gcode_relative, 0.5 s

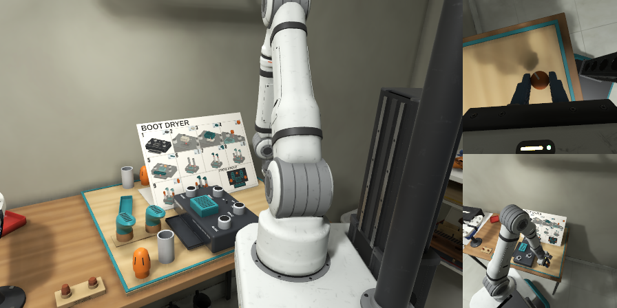R -14 -350 74, -40 -15 -90, -37 93 0, 29. Base. Camera 228 565 574, -6 -94 -35, -100 5 3

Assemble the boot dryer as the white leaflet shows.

G91 G1 X97.5 Y5.7 Z32.2 A0.1 B0.1 C-8.1 S18.6
